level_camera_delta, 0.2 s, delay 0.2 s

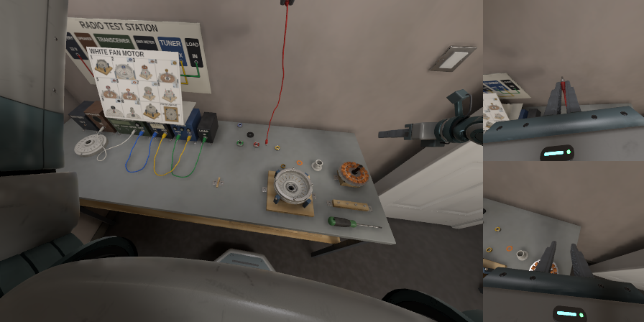R 553 433 437, -2 75 66, 100 1 3, 37. L 121 89 593, 4 57 82, 100 0 -5, 11. Base. Camera 662, 0 81 59, 100 0 0

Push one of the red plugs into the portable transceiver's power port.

R500500500500500500500 L496475456500505500489 B500500500
